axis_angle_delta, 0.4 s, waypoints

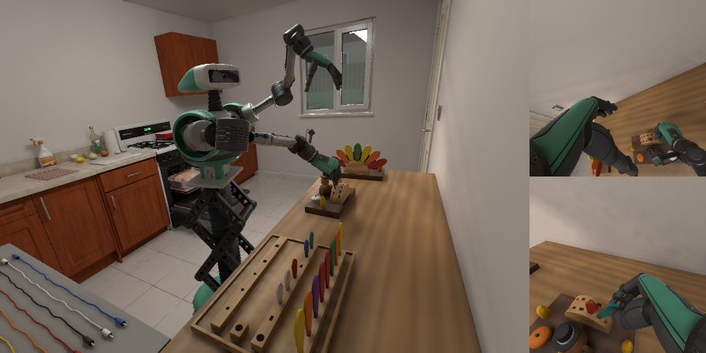R 535 -62 1038, 18 46 -87, 94 -33 2, 0, tips 15 39 124, 24 55 125, 3 53 125, -10 43 56, -22 42 51. L 490 -40 1394, 0 0 -100, -100 0 0, 96, tips 15 12 123, 21 -106 124, 4 -106 125, -13 -107 122, -28 -104 102. Base. Camera 512 -1071 1402, -25 91 -33, 97 23 -8

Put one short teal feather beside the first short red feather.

right position: -0.1 0.0 -0.2; rotation: 0.11 -0.89 0.44 1.1; gripper: 0.0; thumb: 0.0 2.4 -1.0; index: -0.3 -1.3 -0.5; middle: 0.2 -1.3 -0.7; ring: 0.0 -0.1 0.0; little: 0.0 0.0 0.0
left position: 0.0 0.0 0.0
base: 0.0 0.0 0.0
